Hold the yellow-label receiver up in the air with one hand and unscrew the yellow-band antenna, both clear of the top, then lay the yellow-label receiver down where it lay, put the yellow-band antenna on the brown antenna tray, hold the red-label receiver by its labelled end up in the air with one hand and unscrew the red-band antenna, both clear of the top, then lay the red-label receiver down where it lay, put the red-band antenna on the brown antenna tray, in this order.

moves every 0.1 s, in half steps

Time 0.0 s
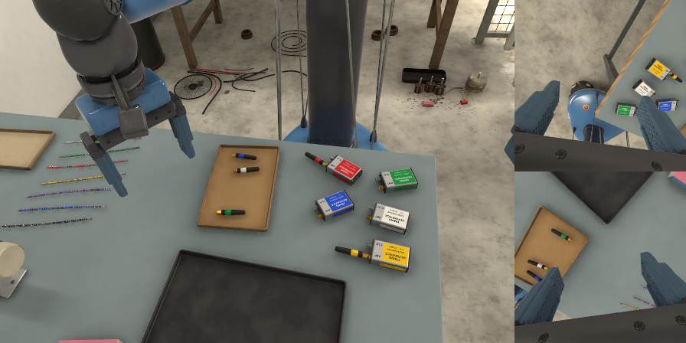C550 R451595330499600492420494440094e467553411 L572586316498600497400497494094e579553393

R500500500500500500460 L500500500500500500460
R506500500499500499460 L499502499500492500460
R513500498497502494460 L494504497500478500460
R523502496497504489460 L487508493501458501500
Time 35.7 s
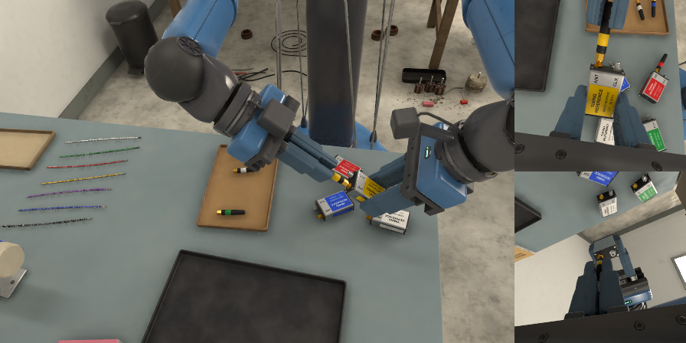C550 R510599326575561474538492592008e473568421 L524612324442579521533500594034e573560390

R499498501419436528500
R497498500419434528500
R497498500419434528500
R497498500418434530500
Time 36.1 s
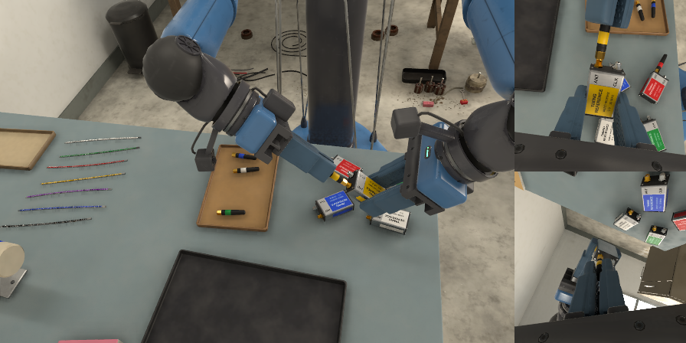C550 R510598326575561474486553584008e473568421 L524612324442579521533500594034e573560390

R499498501419436531500
R499498501420436530500
R500500500426438527500
R500500500454462514500
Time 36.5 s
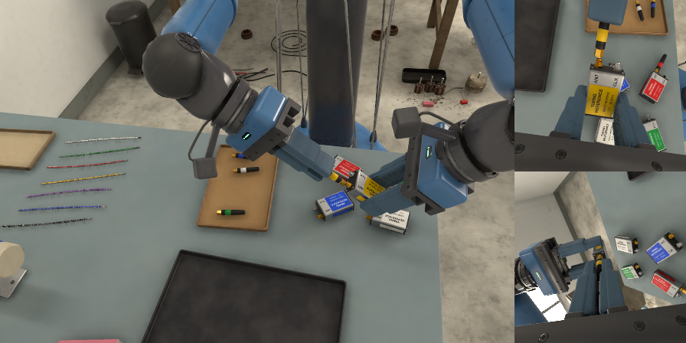C550 R509598326574561473443579523008e473568421 L524612324442579521534500594034e574560390

R501498501485488505500
hold
hold
R493496504501502499500 L504504498
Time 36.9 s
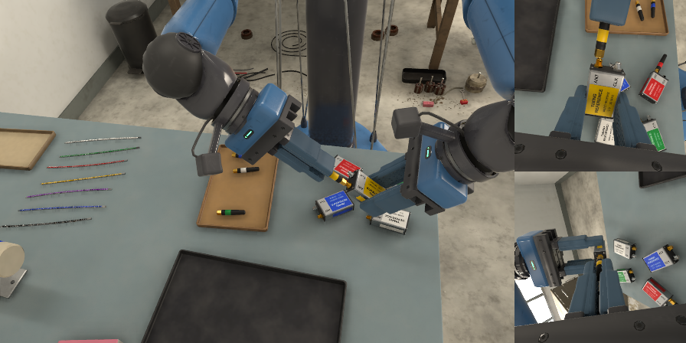C550 R510598326574561473440579514008e473568422 L524612324442579521534500594034e574560390

R486492506506506497500 L508508497499500499500
R480494506518518492500 L511514494498498493500
R480500506532534486500 L514522491498498487500
R480510506547552478500 L512526487496500480500
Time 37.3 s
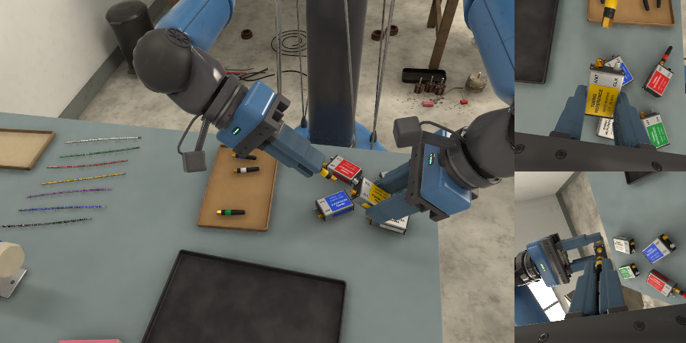C550 R506598328574561471449579534008e472569424 L527615322446582520533499594034e573560389

R483516506558562472500 L511526485495500476500
R485520505563568468500 L511524485493498475500
R485520505563570468500 L511522485493498475500
R485520508562568465500 L511520485493500475500
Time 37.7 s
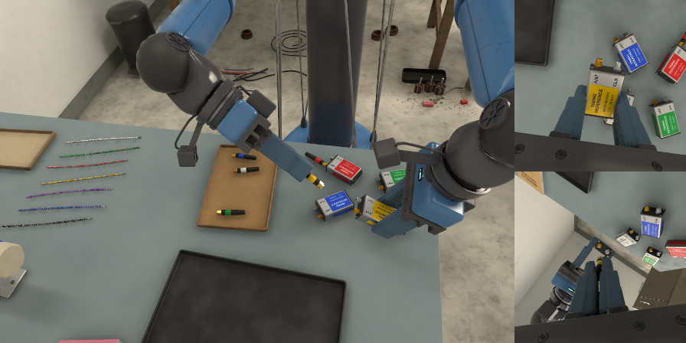C550 R502602329571560462496557582008e473571430 L529621319462591516532497595034e570558387

R485520508561568464500 L511518483491500475500
R485520508561568461500 L511516483491500475500
R483520509558568458500 L514512483489500476500
R483518509556568457500 L512510481489502476500
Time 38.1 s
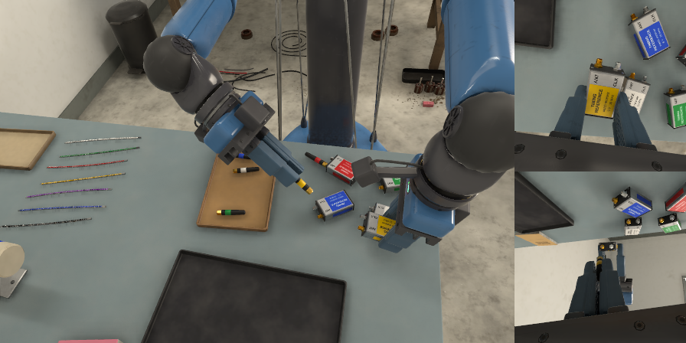C550 R498606330566559453552509585008e473572437 L532625315480598509531497595034e567556385

R482518511558568455500 L512508481489502476500
R482518511555568453500 L511508483489502479500
R482518511553568451500 L509514484491502481500
R482516513552568450500 L505522488492502488500
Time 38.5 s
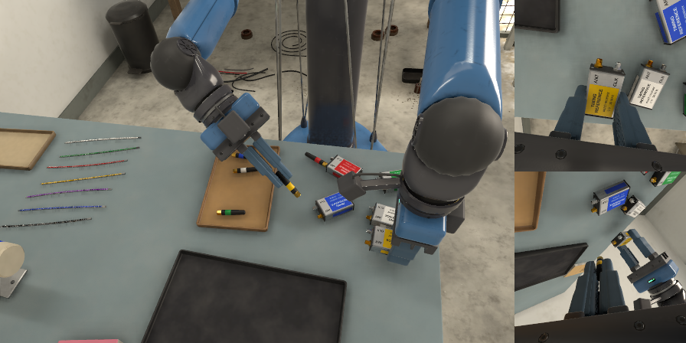C550 R494611333560558445580455540008e474573444 L534628311497600502533499595034e563554384

R482514513551568449500 L503530494496500493500
R482514513550566446500 L501532499
R481514515547566443500 L500526500
R481514515545568443500 L500516500
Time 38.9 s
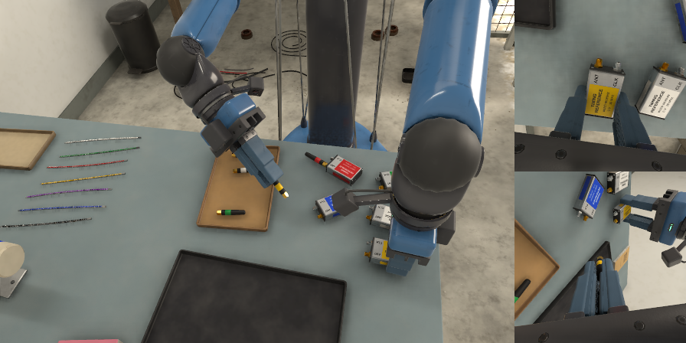C550 R490614336553557437558421478008e475574451 L534634310500600500533500595034e562552382

R479514516543568442500 L500508500500500500516
R479512516542566440500
R481512518542566438500
R481510518539566438500
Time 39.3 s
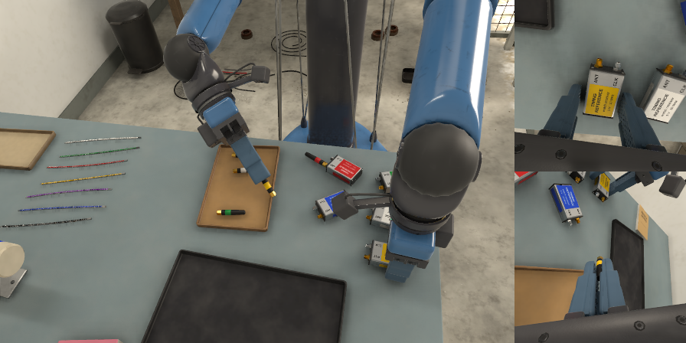C550 R486617340545556431496423436008e477573458 L534635310500600500533500595050e561552381

R479510519536566435500
R479510519534566434500
R479508519532564434500
R479508519529562434500
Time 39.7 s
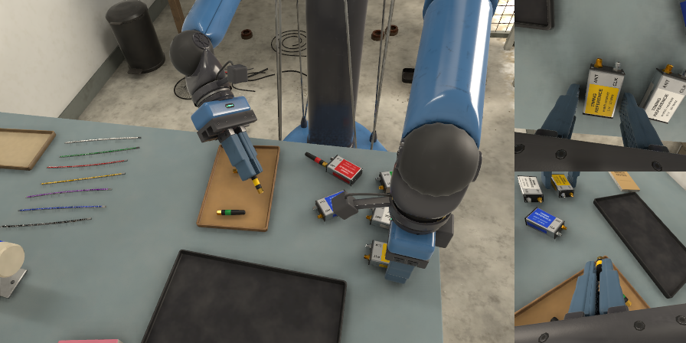C550 R481619344537555425432460438008e479573464 L534635310500600500533500595050e562552381

R482508519526556440500
R486504515518542454500
R490502510512528470500
R496500504507514484500
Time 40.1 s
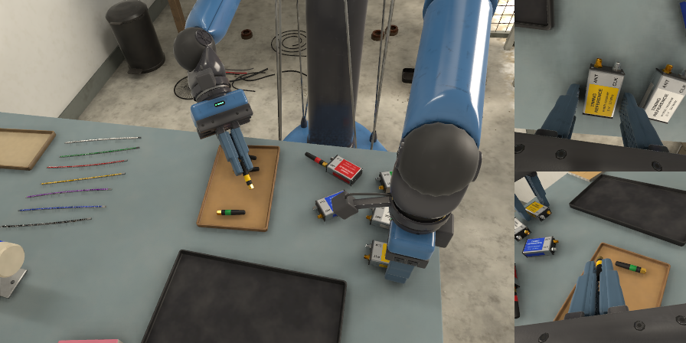C550 R478620347531554422407498462008e480572469 L534635310500600500533500595050e562552381

hold
hold
R501508501 L500492500
R501516501 L500480503500502500500
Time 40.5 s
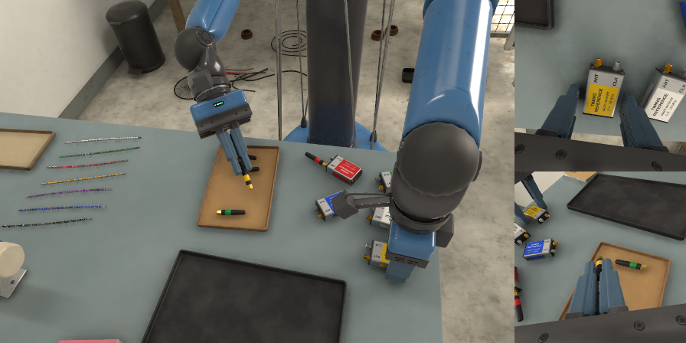C550 R478621347530554422407500464008e480572469 L534635310500600500533500595050e562552381

R500524500 L499468507
R500532500 L493462513500504500500
R500532500 L483470533500510500500
R500526500 L474484555500518500500
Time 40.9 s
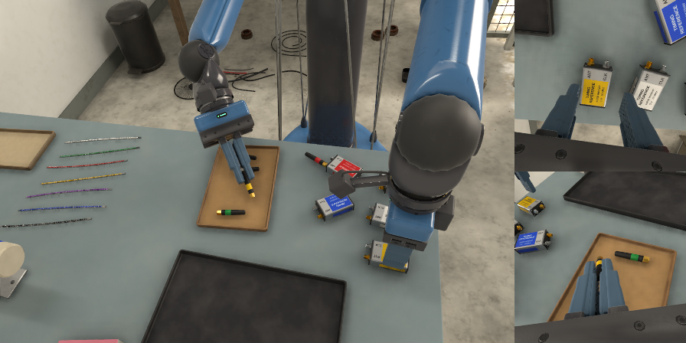C550 R478627347530554422407500464008e480572467 L533628314500600500537500593050e563557387

R499516501 L469498575500522500500
R500506503500502500510 L468502587500526500500
R501502501500502500509 L472502594500528500500
L478500594500526500500
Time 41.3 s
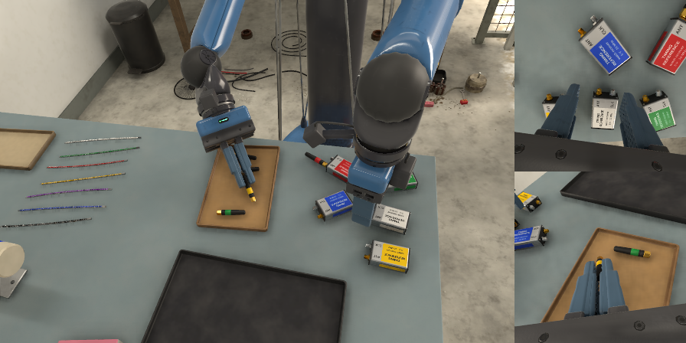C550 R478630347530554421406500465008e479573467 L526627332500600499554501584050e564565403

L483498591501524499500
L489494582503522500500
L494494562501518501500
L497496541500512500500
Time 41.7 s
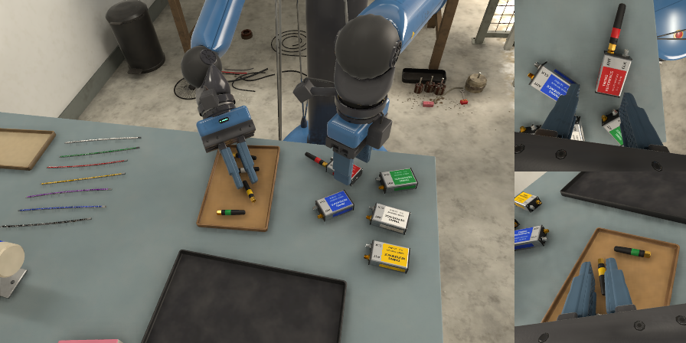C550 R478630347530554421406500465017e479573467 L523626350500600499567501574050e569570416

L499498521
hold
hold
hold
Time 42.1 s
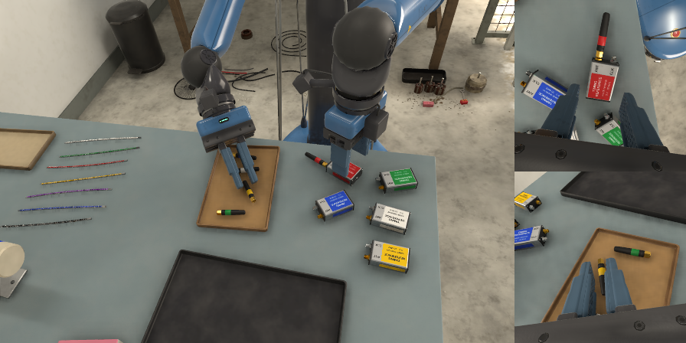C550 R478630347530554421406500465017e479573467 L523626353500600500569500573050e569571418

hold
R500494503 L499508501
R499488504 L499520501
R497480506 L500530500
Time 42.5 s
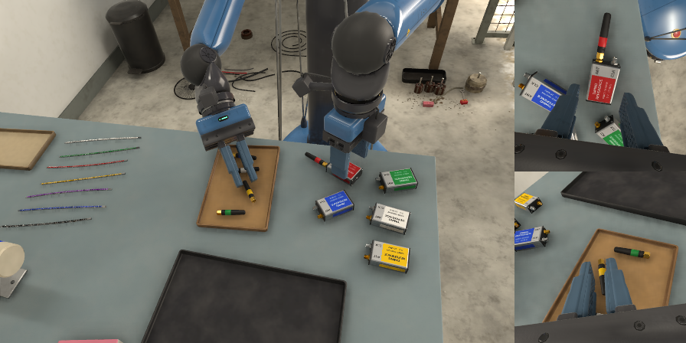C550 R478629347530554421406500465017e480572467 L523628353500600500569500573050e569571418

R497470509 L500536500
R497468509 L500530500
R497470509 L500522500501502501460
R497476506 L500512500500502500460
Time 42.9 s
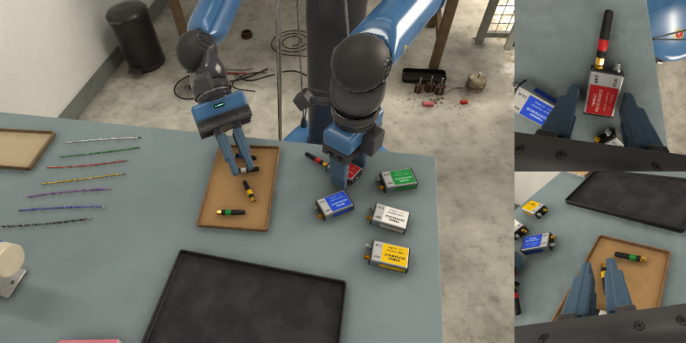C550 R477622349530554421406500465017e481572471 L523635353500600500569500572050e569571418

R497484503 L500504503500500500460
R499492501 L499500501500500500460
L500500500500500500465
hold
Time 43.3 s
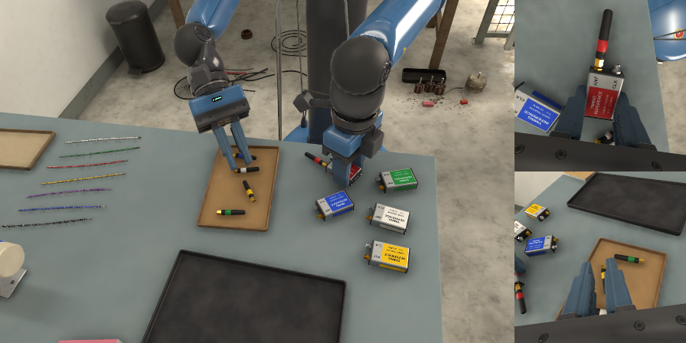C550 R477620350530554421406500465017e481572471 L523636353500600500569500572034e569571418

hold
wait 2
R503492500504500496504 L500488500
R503484500507500490500 L499474499501500501500
R504472501509500481500 L490466499506500505500
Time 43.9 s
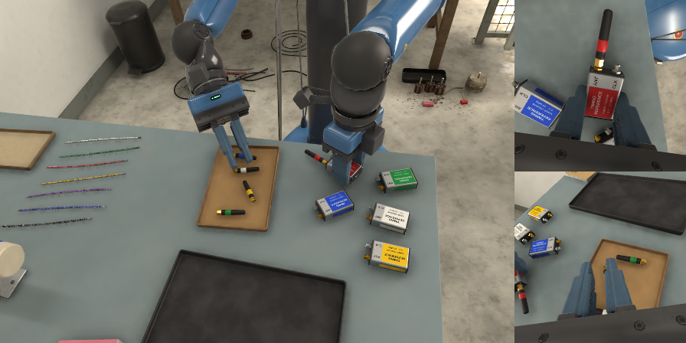C550 R477618350532555423407504465017e481572471 L523633353499600501569500572034e569571418

R509462503512502476500 L477462498510500510500
R509456503516502474500 L466470496519500515500
R507456507519502471500 L454478493523500522500
R506454511522502471500 L449478491526500525500
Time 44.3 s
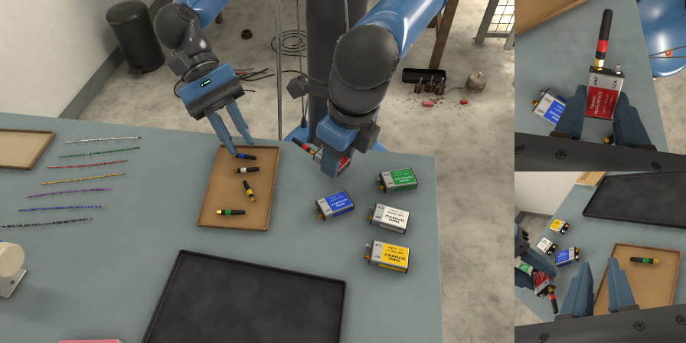C550 R479609351542556429409527468021e481572468 L515626352488598513569499572034e566568411

R506454514523502472500 L450474489526500525500
R505454518523504475500 L451466488525500526500
R504454523525504476500 L456462486525498529500
R502456527525502479500 L460458484524498527500
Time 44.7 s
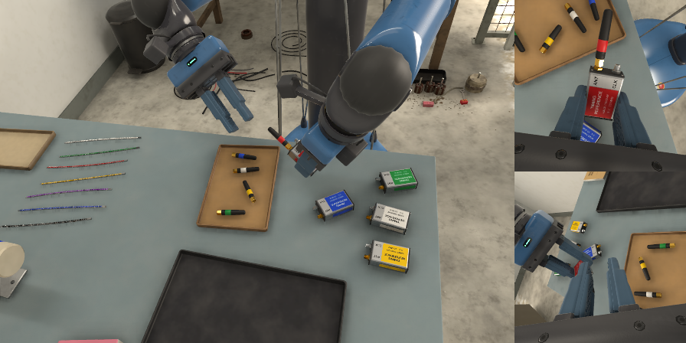C550 R480599355551559438416550478021e481573465 L505620349469589532569498572034e562563400

R501462525523502481500 L464456483521500525500
R501472520518502487500 L473464485515500519500
R501480514512502492500 L484476491509498514500
R500490508507500496500 L493486496
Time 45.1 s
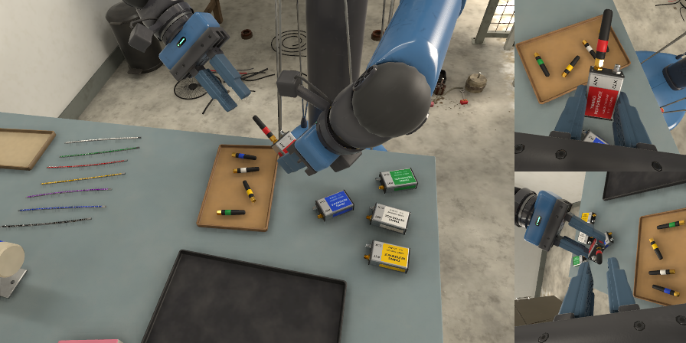C550 R480592360557562445422561487021e480573462 L498612346456579542569500572034e560559392

L497494500501500501500
R500500500500500500500
hold
R501500499
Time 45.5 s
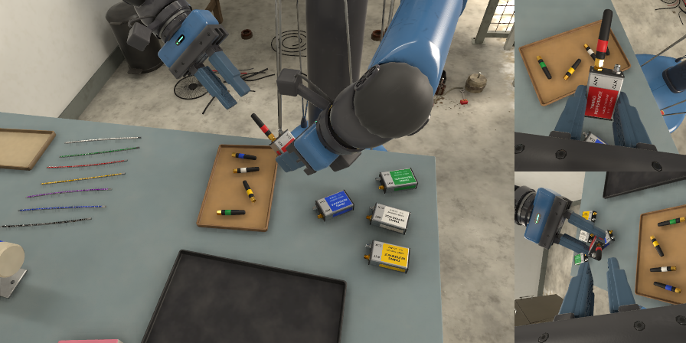C550 R480592360557562446422561488021e480573462 L498611346455579543569500572034e560559392

R504504496
R511508491
R518514484497498500500
R522520479
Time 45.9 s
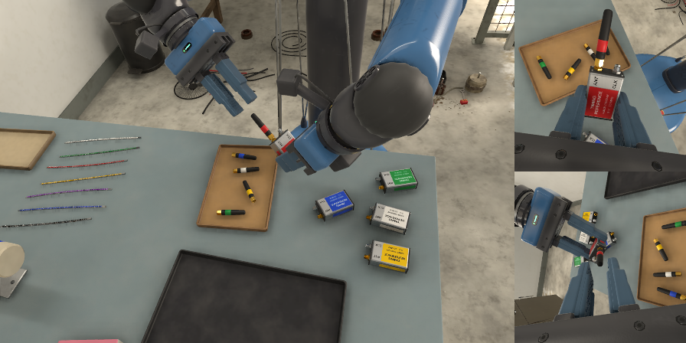C550 R483595357558561446422561487021e480573462 L498611346455579543569500572034e560559392

R522522479
R519522482
R515516487
R510508493
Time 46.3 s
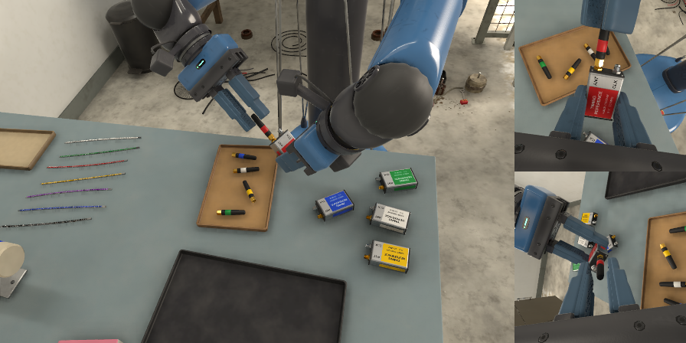C550 R487599353558561446422561487021e478573460 L498611346455579543569500572034e560559392

R503502497
hold
R500500500500500500480
hold
R501500499
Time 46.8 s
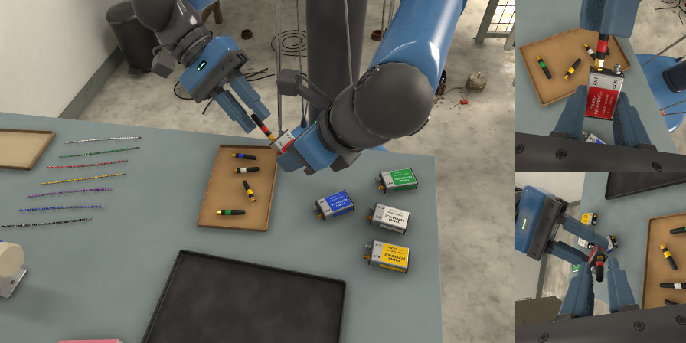C550 R487599353558561446422561487015e478573460 L498611346455579543569500572034e560559392

hold
hold
hold
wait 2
R500500500473472526500
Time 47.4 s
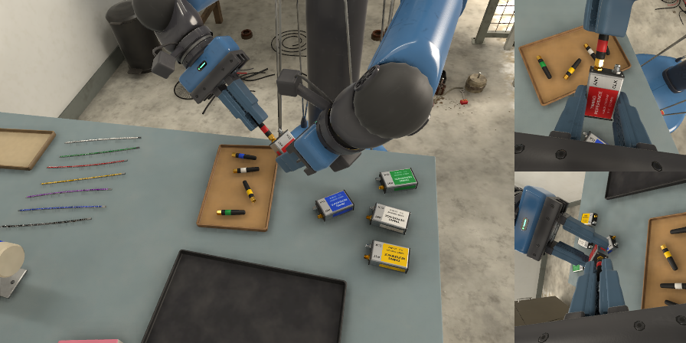C550 R487599353558561446421559482007e478573460 L498611346455579543569500572034e560559392

R500500500447444551500
R501500501438434557500
R500500500437434559500
R500500500437434559500
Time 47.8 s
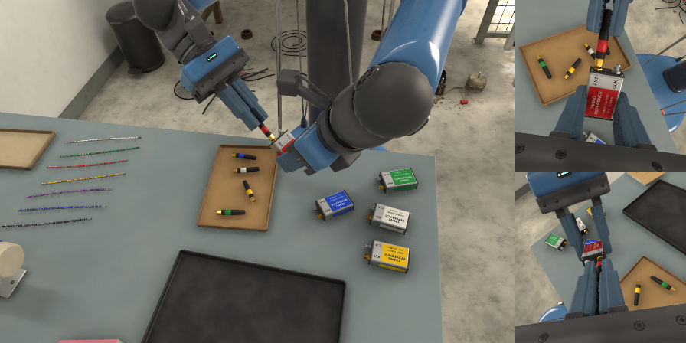C550 R487599353557561446431501428007e478573460 L498611346456579542569500573034e560559392

R500500500437434559500
R500500500438434560500
R500500500438434560500
R500500500437434559500
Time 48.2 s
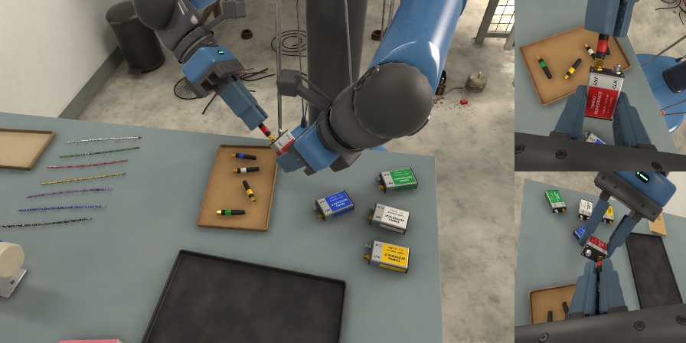C550 R487599353557561446486442420007e478573460 L498611346455579543569500573034e560559392

R500500500438434557500
R500500500438434557500
R499500499437434559500
R499500499437434559500
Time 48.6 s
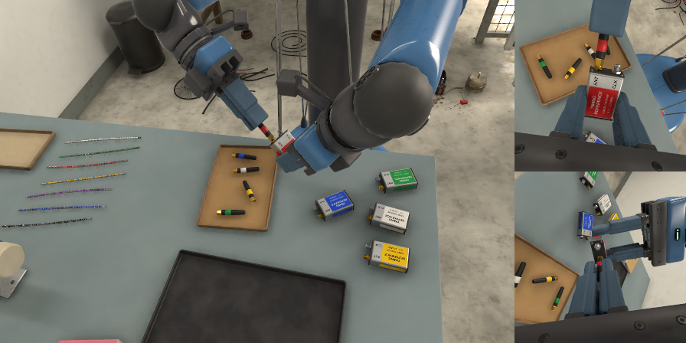C550 R487599353558561446550421464007e478573460 L498611346455579542569500573034e560559392

R500498500437434559500
R500498500437434559500
R500498500437434559500
R500498500437434559500
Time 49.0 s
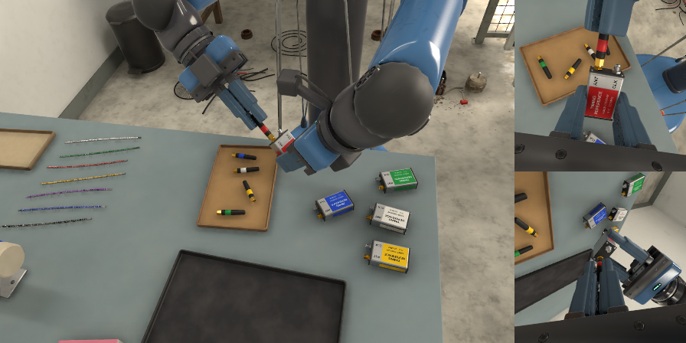C550 R487599353558561446582452533007e478573460 L498611346455579543569500573034e560559392

R500498500437434559500
R500500500438434557500
R500500500438434557500
R500498500437434559500
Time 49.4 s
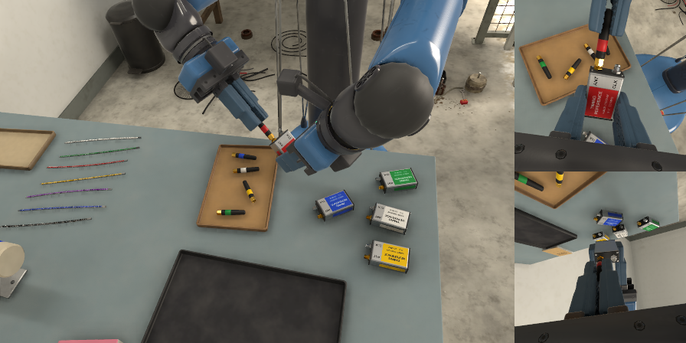C550 R487599353557562446559514579007e478573460 L498611346455579543569500573034e560559392

R500498500437434559500
R500498500438434557500
R499498501438434557500
R499498501437434559500
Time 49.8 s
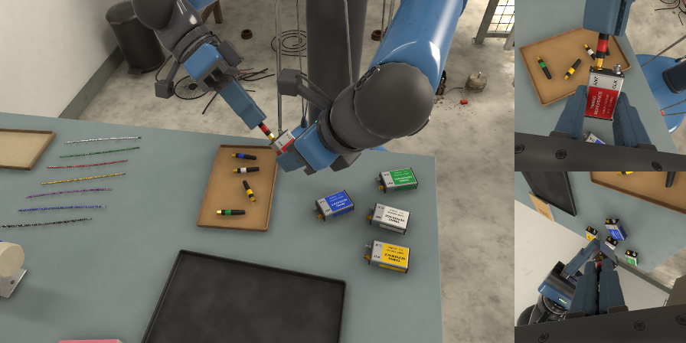C550 R487599353557562446498567574007e478573460 L498611346455578543569500572034e560559392

R499496501437434559500
R499496501438434557500
R499496501441438554500
R497498503463462534500
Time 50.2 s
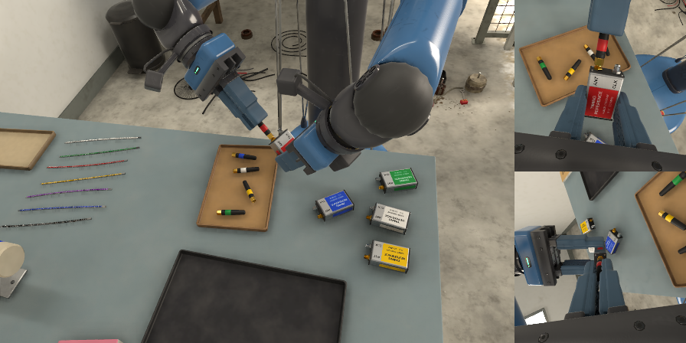C550 R487599353557562446442577526007e478573460 L498611346455578543569500572034e560559392

R497498503488486510500
R499498501
hold
R500498503501502499510
R501500501503504497500
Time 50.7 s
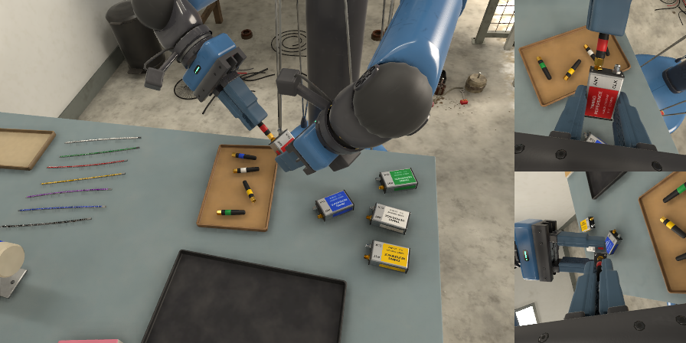C550 R487599353557562446440576523007e478573460 L498611346455578543569500572034e560559392

R501500499508510491500
R501500499530532471500
R500500500552554450500
R501500501560564444500
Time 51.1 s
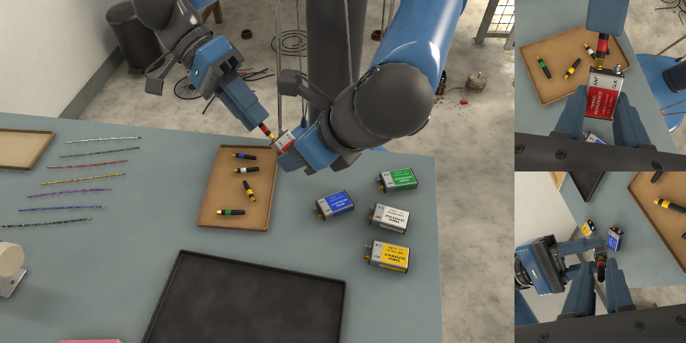C550 R487599353558561446466578552017e478573460 L498611346455579543569500572034e560559392

R501500501562566443500
R500500500563566441500
R500500500563566441500
R500500500562566443500
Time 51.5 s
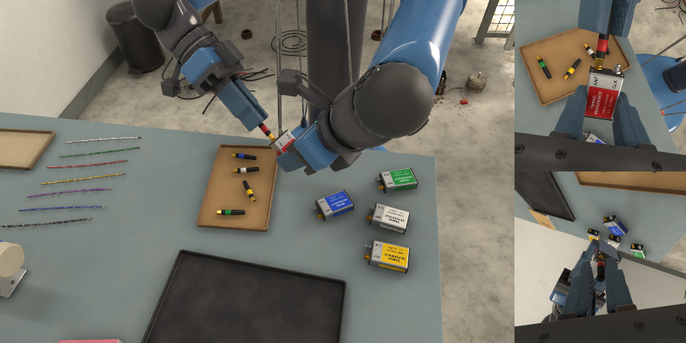C550 R487599353557561446531544584017e478573460 L498611346455579543569500572034e560559392

R500500500562566443500
R500498500562566440500
R500498500562566440500
R501500501562566443500
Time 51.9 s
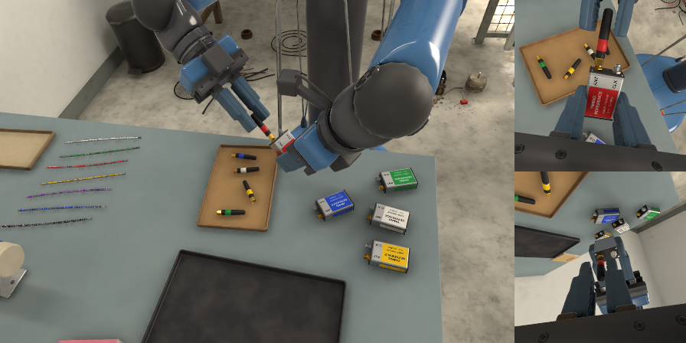C550 R487599353558561446577481561017e478573460 L498611346455579543569500572034e560559392

R501500501562566443500
R500500500563566441500
R499500501563566441500
R500498500563566441500
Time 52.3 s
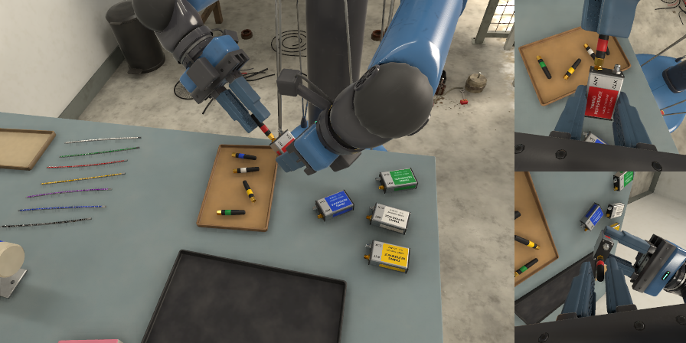C550 R487599353558561446572431498017e478573460 L498611346455579543569500572034e560559392

R500498500562566443500
R500500500562566443500
R501500501562568440500
R500500500562568440500
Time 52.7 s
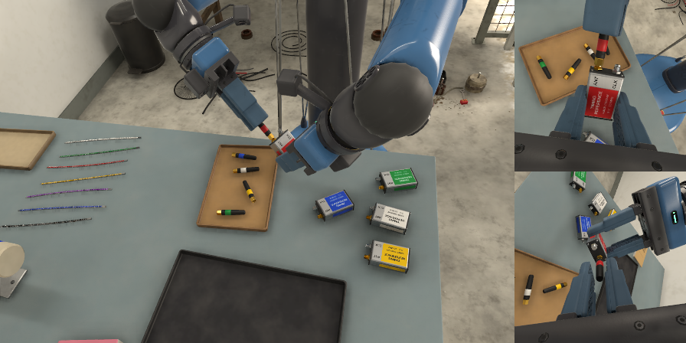C550 R487599353557561446519425436017e478573460 L498611346455579543569500572034e560559392

R500498500562566443500
R500498500562566443500
R500500500563566441500
R500500500562566440500
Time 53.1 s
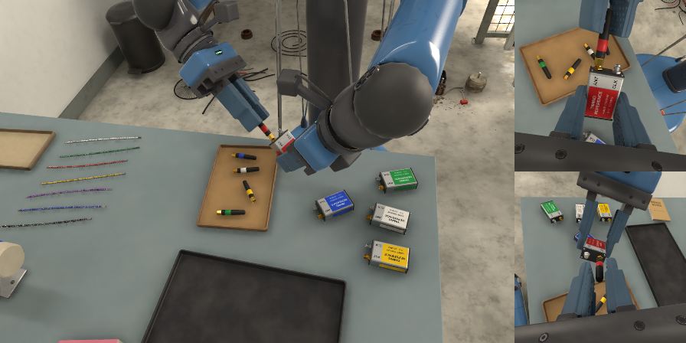C550 R487599353557562446454469417017e478573460 L498611346455579543569500572034e560559392

R500500500560566441483
R500500503562566443500
R500498503559562446500
R500498500533536468500
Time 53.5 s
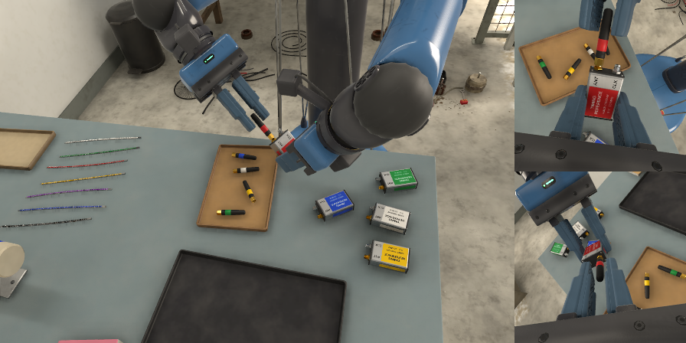C550 R487599353557561446419531450013e478573460 L498611346455579543569500572034e560559392

R500500500503504497500
R500500500473470526500
R500500500449446549500
R500500500440436556500
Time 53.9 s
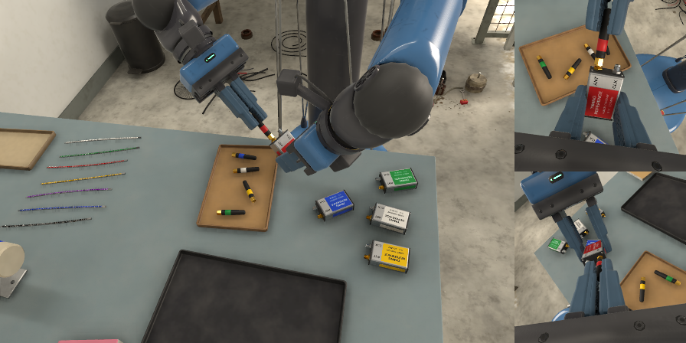C550 R487599353557561446427509433007e478573460 L498611346455579543569500573034e560559392

R500500500437434559500
R500500500437434559500
R500500500438434560500
R500500500438434560500
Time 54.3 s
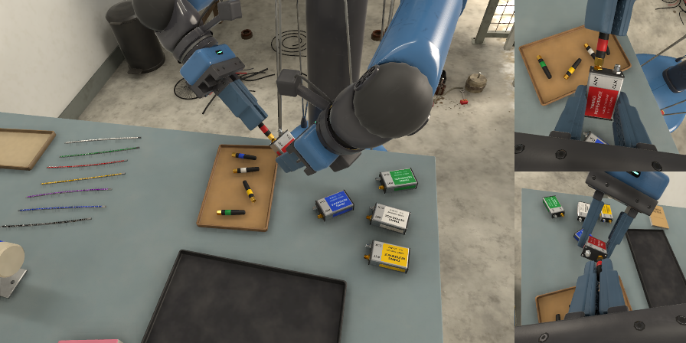C550 R487599353557561446478448418007e478573460 L498611346456579543569500573034e560559392

R500500500438434557500
R500500500438434557500
R500500500437434559500
R500498500437434559500
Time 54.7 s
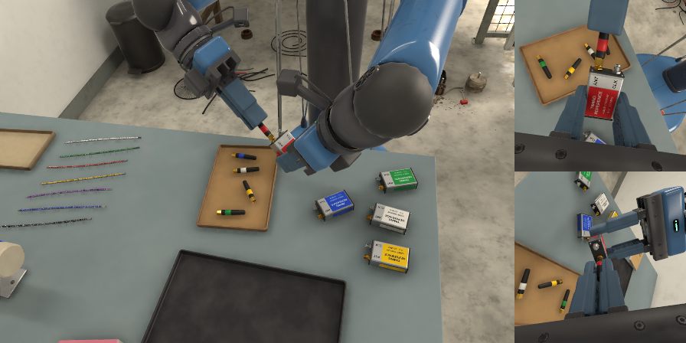C550 R487599353558561446543421457007e478573460 L498611346456579543569500573034e560559392

R500498500437434559500
R501500499437434559500
R501500499438434557500
R500500500438434557500
